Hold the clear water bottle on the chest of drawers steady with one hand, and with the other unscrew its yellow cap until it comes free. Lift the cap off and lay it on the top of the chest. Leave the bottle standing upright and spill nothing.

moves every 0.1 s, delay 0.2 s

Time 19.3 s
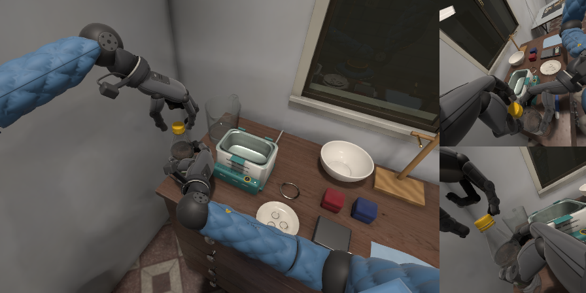C546 R476617354436540566572500569056t519511624i527582625m506584624r485579621e559616277 L475591355500600499404500473040t516482623i526425625m506425625r487460567e412548286

Lt500496500i500505500m500505500
L500499500i500499500m500499500
Lt500496500i500499500m500499500
R502510499497501500500 Lt500496500
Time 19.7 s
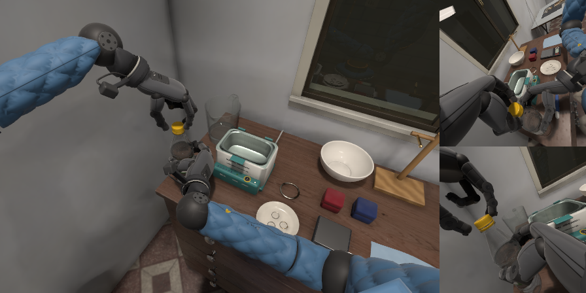C546 R476617354436540566572500569056t519511624i527582625m506584624r485579621e559616277 L475590355500600499404500473032t516476623i526428625m506428625r487460567e412548286

Lt500496500
Lt500496500
Lt500497500
Lt500497500
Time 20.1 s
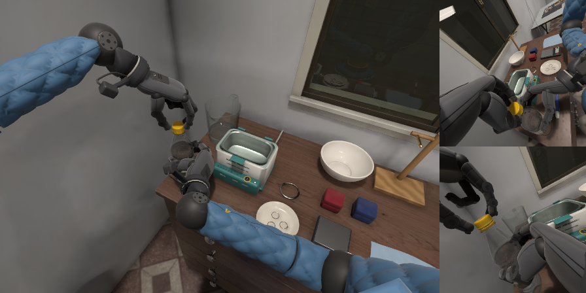C546 R476617354436540566572500569056t519511624i527582625m506584624r485579621e558616277 L475590355500600499404500473028t517472623i526427625m506427625r487460567e413548286

Lt500501500i500501500m500501500
Lt502484495i499510498m500509497r500500499
Lt504468486i499518495m500518493r500500497
Lt506457477i498525492m500523490
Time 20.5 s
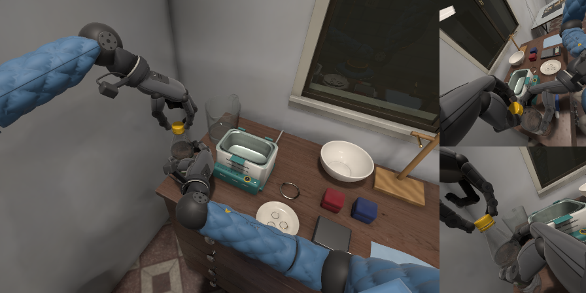C546 R476617354436540566572500569056t519511624i527582625m506584624r485579621e558616277 L474590355500600499404500473026t517470623i526428625m506428625r487460567e412548286

Lr500500497
Lm500523490r500500497
Lr500500497
Lr500500497
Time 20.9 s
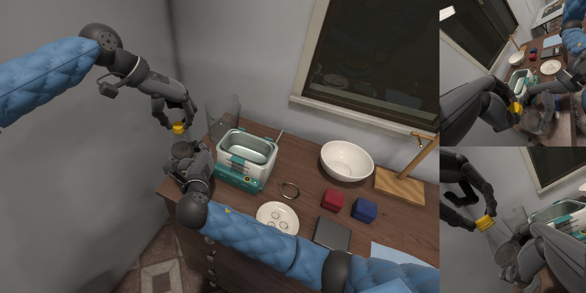C546 R476617354437540566572501569056t519511624i527582625m506584624r485579621e558616277 L475591355500600499404500473022t516468622i526430624m506429624r487460563e412548286

hold
Lr500499497
hold
hold
L500499501t507460478r500499499
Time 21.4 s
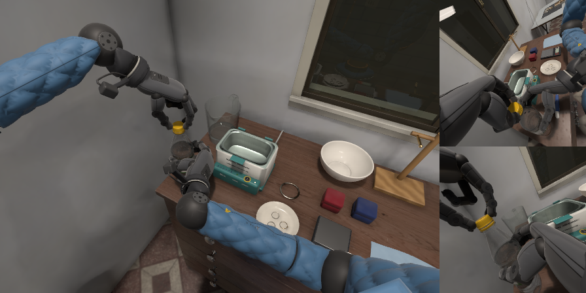C546 R476617354437540566572501569056t519511624i527582625m506584624r485579621e558616277 L475591355500600499404500473022t516468623i526430624m506429624r487459559e412548286

L499499502500499500500
L499499501501492500500
L499499500501484500500i498524492r500499499
L499499499500481500500
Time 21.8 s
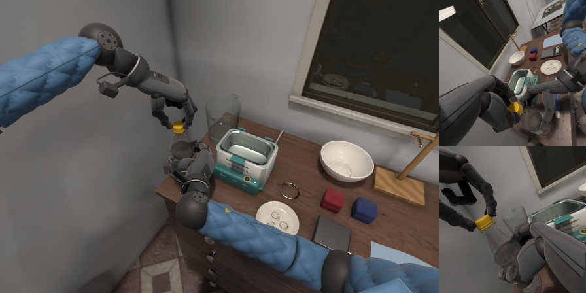C546 R476617355437540566572501569056t519511624i527583625m506584624r485579621e558616277 L474591355501600499404500471022t516468622i526430624m506429624r487458557e411548286

L499499499500480500500
L499499500500479500500e489490495
L499499500500479500500t513460478
L498499499500479501500
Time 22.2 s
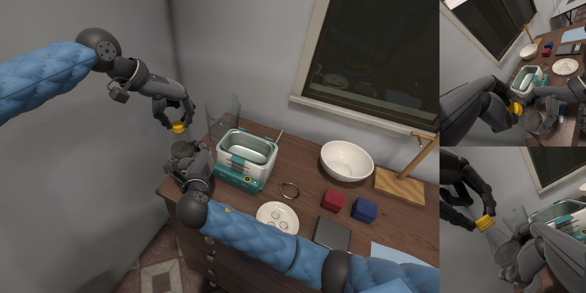C546 R476617355436540566572501569056t519511624i527583625m506584624r484579621e558616277 L475591355501600500418501443021t510468622i526431624m506429624r486457557e406545283

L498500499500479500500
L498500500501479500500t518460478i498520492m500525489
L498501500500478500500
L497504499499476500500t511465481i499518494m500522491
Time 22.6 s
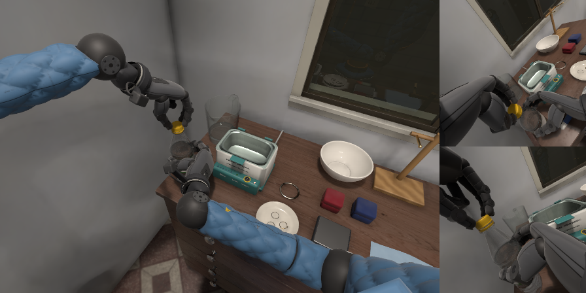C546 R476617355436540566572500570056t518511624i527582625m506584625r484580621e558616277 L475590354501600500435500424018t508466621i525434624m506428625r486457557e403541282

L497503498500473501500t504485491m500514494e504490502
L499502496499468501500t503487492i499514495m500512495
L500502496499471501500t503490494i499512496m500510496
L499503497499485501500t503491495i499510496m500509496r500500501
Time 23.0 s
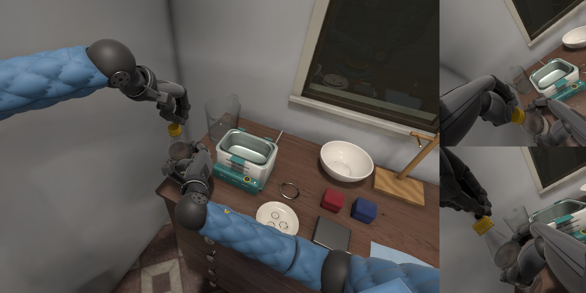C546 R476617354436539566572500570056t516509624i527580625m506583624r485579621e558616277 L475590355501600501474501403000t517444614i525441622m506441621r486457557e406537284

L499503497t503493496i499509497m500508497
Lt503495497i499508497m500507497
R500498499500500500500 L500499499500500500500t502498499i500506498m500505498r500500499
Lt501505502i500502500m500502500r500499498
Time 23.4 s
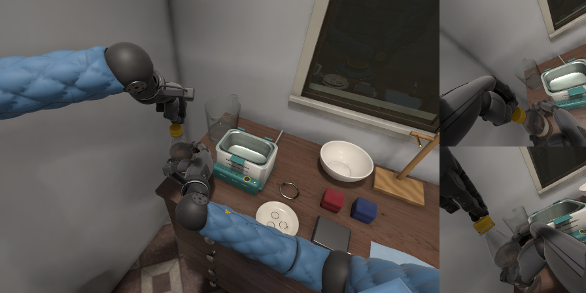C546 R476617354436539566572500570056t516509624i527580625m506583624r485579621e558616277 L475589355500600501487501401000t518445615i525440622m506441621r486457557e407537284

Lt500511504i500498501m500497501
L501499497t499518506i500494502m500493502r500499498
Lt499518506i501493502m500493502r500500499
Lt499508504i500500501m500499502r500501502
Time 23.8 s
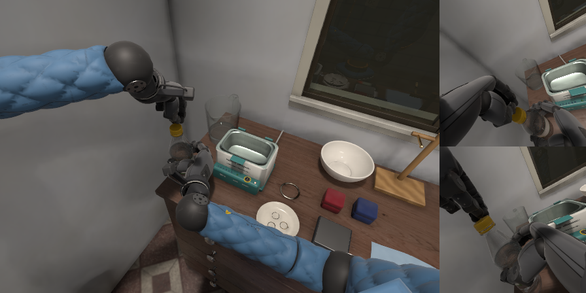C546 R476617353436539566572500570056t516510624i527581625m506583624r485579621e559616276 L475589354500600501487501401000t518450616i525439623m506440622r486456556e408536284

Lt501486495i499512497m500511497r500502504
Lt504470484i498521492m500519492
Lt505471484i499518492m500516492r500500501
Lt503483490i499512495m500510495r500499498
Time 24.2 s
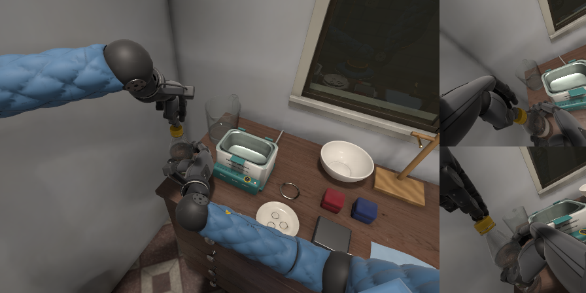C546 R476617353436539566572500570056t515510624i527581625m506583625r484580621e559616276 L475589355500600501487501401000t518452618i525441623m506441623r487458558e408536284

Lt502492495i499507497m500506497
Lt501499499i500504499m500502499r500499498
L500498498t499514507i500498502m500494503r500502510
L500492498i500499502
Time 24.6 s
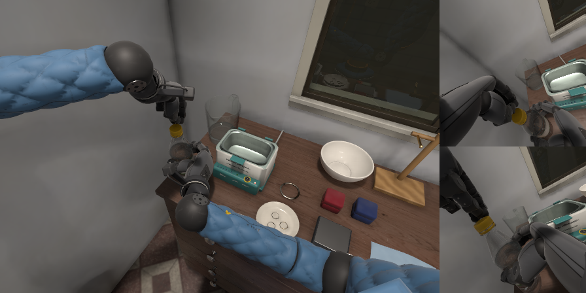C546 R476617353436539566572500570056t515510624i527580625m506583625r484580621e559616276 L475589355500600501487501401000t517447616i525441623m506444621r486457557e408536284

L500486499t499511506i500502501
L501482499t500503502i500505500r500500503
L500483499t500499501i499506500
Rt507551483 L500486499t501498501i499506500
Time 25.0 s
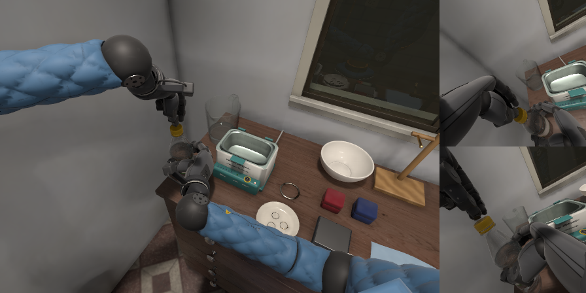C546 R476617353436539566572500570056t515510624i527581625m506583625r484580621e559616276 L475585354500600501487501401004t516460623i525441625m506438624r487459567e407534283

L500491499t502490497i500506498m500505499r500500499
Lt504472487i499515493m500515494r500500497
R500499499 Lt507459474i498523488m500522489
Lt507465478i498521490m500516492r500500497
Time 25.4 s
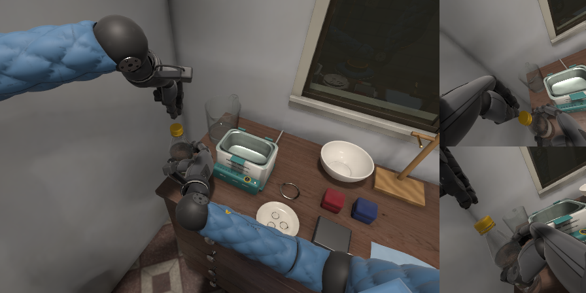C546 R476617353436539566572500570056t516510624i527581625m506583625r484580621e559616276 L475581354500600501487501401000t516455622i524446625m506443623r487459566e408532283

Lt505474484i499517492m500509495r500500497
Lt504482490i499513495m500505498r500500497
Lt503490494i499509497m500502500r500500497
Lt501497497i500505498m500498501r500500497
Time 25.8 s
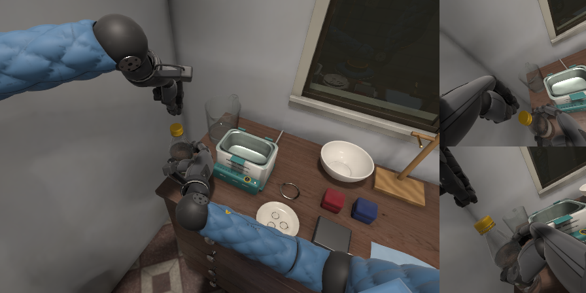C546 R476617353436539566572500570056t516510624i527581625m506583625r484580621e559616276 L475581354500600501487501401000t515452621i524446625m506446622r487459562e408532283

Lt500504500i500501500m500494502
Lt500504500i500500501r500499497
Li500500501m500496502r500499499
Lt501495498i500503498m500502499r500499501
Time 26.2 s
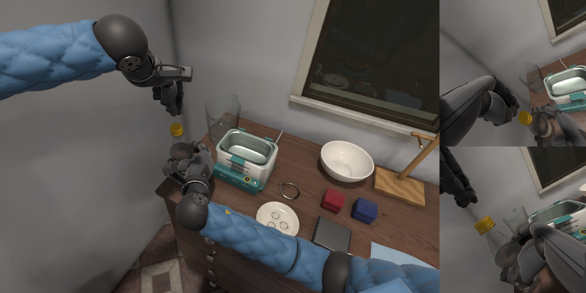C546 R476617353436539566572500570056t516510624i527581625m506583625r484580621e559616276 L475581354500600501487501401000t515456621i524446625m506443623r487459559e408532283

L500499498500501500500t500510502i501491501m500500501r500501508
L500499498500510500500t500516502i501487501m500494501r500501508
L500500499500520500500t500521502i502483501m500487501
R500499499 L499500499500524500500t501520501i502483499m500484500e491506496
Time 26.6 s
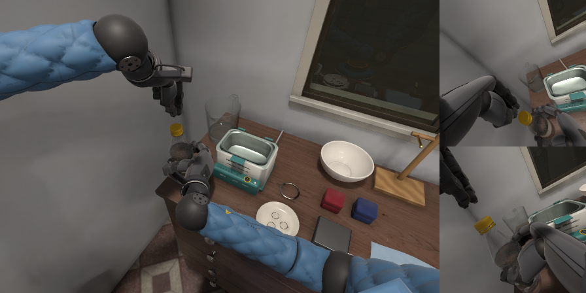C546 R476617353436539566572500570056t516510624i527581625m506583625r484580621e559616276 L475581354500600501484501401002t515460622i524442626m506441624r487459562e406533283

L500500499500525500500t501518500i502483499m500483500r500500501
L500500499500525500500t501515500i501486499m500486500
L500500499500525500500
L499500499500525500500t500504500
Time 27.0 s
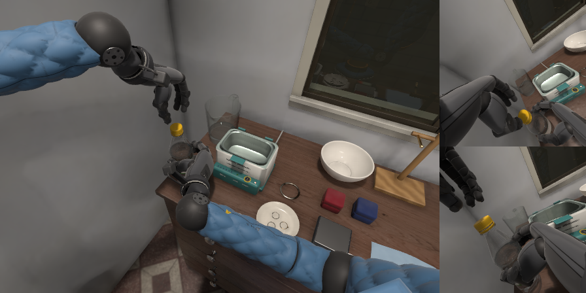C546 R476617353436539566572500570056t516510624i527581625m506583625r484580621e559616276 L475581354500600500449500414046t516484623i526421626m506422625r487459566e404536282

L500501498500525500500i500500499
L500501498500525500500
L500500499500525501500
L500500499501525501500
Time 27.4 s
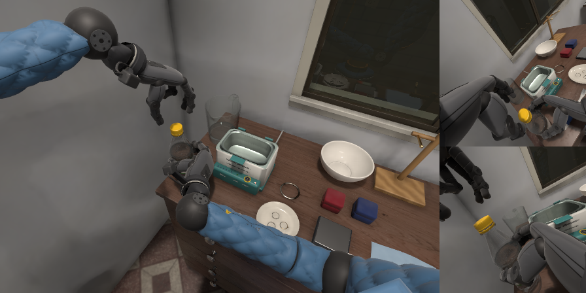C546 R476617353436539566572500570056t516510624i527581625m506583625r484580621e559616276 L475582354501600500421500439058t516491623i527416625m506416625r487460567e406541283

L500501498500524500500
L500500498500516500500e514501506
hold
hold
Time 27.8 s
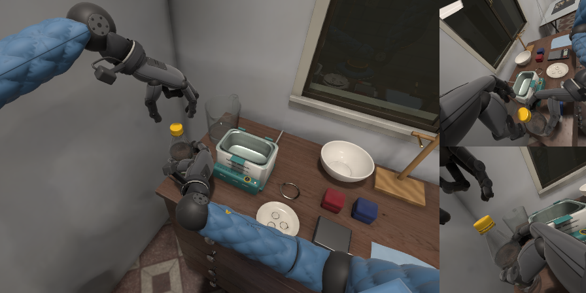C546 R476617353436539566572500570056t516510624i527581625m506583625r484579621e559616276 L475583354500600500404500473058t516491623i527417624m506416625r487460567e412544286

hold
L499499498t500494501i500505501m500505500
L498501497t501487500i500506500m500506499r500500499
L498503496t500497500i500502500m500502500r500501500
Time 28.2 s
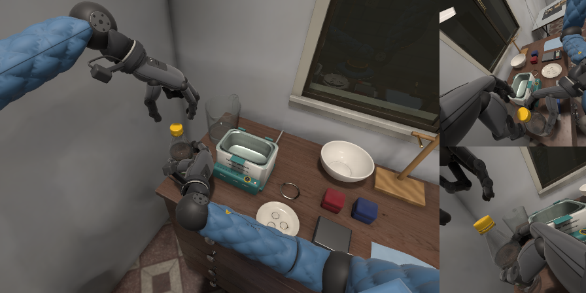C546 R476617353436539566572500570056t516510624i527581625m506583625r484579621e559616276 L475583354500600500404500473056t516490623i527417625m506417625r487460567e411543286

L498504495t501494499i500504499m500504499r500501500
L499506496t500503500i500501500m500501500r500500501
L500509497i500501500m500501500
L500510498i500499500
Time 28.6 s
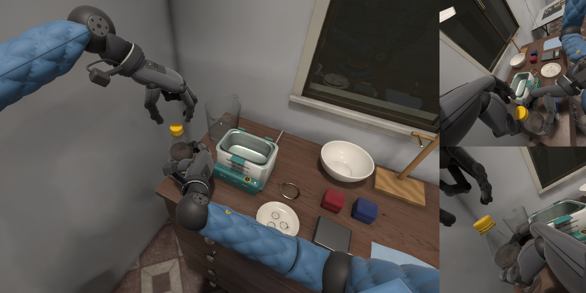C546 R476617353436539566572500570056t516510624i527581625m506583625r484579621e559616276 L474584353500600500404500473044t517482623i526422624m506422624r487460567e410545285

L500509499i500499500
L500508499
L500507499
L500504499
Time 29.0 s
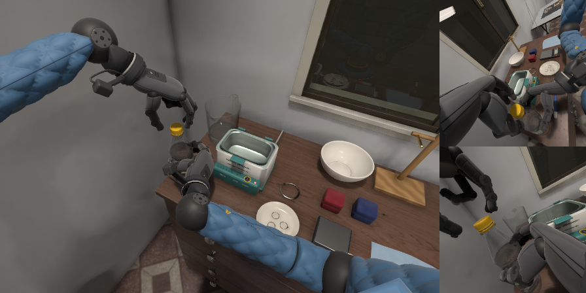C546 R476617353436539566572500570056t516510624i527581625m506583625r484579621e559616276 L474589352500600500404500473046t517485623i526422624m506422624r487460567e410548285

L501502498
hold
L500499499
hold
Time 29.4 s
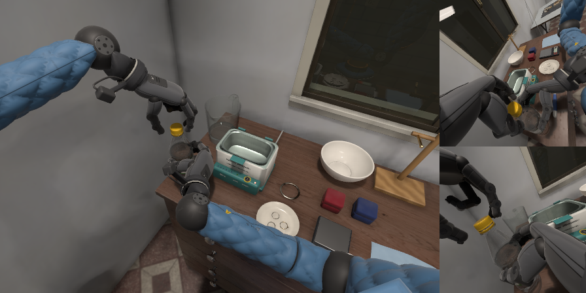C546 R476617353436539566572500570056t516510624i527581625m506583625r484579621e559616276 L474591352500600500404500473047t517485623i526422624m506422624r487460567e410549284

hold
L500499500t500497500i500502500m500502500
Lt500495500i500505500m500505500
L501499500
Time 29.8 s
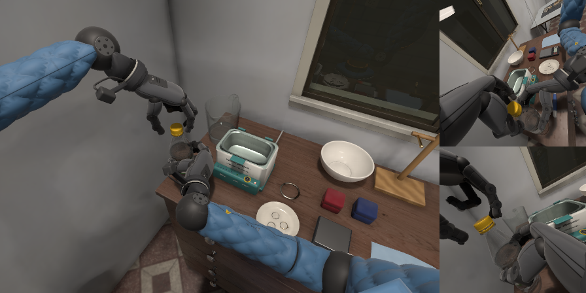C546 R476617353436539566572500570056t516510624i527581625m506583625r484579621e559616276 L474591353500600500404500473046t517484623i526422624m506422624r487460567e410549285

Lt500496500i500505500m500505500
Lt500496500i500504500m500505500
Li500504500m500505500
Lt500496500i500504500m500505500
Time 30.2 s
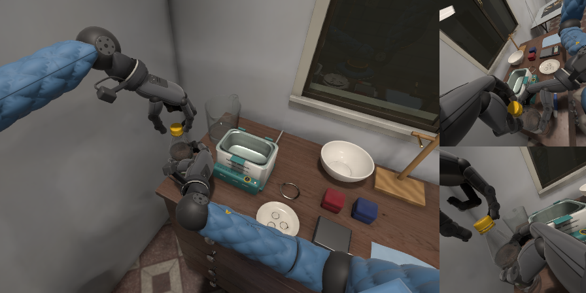C546 R476617353436539566572500570056t516510624i527581625m506583625r484579621e559616276 L474592353500600500404500473035t517479623i526428625m506429624r487460567e410549285

Lt500496500i500499500m500499500
Lt500496500i500499500m500499500
Lt500496500
Lt500496500
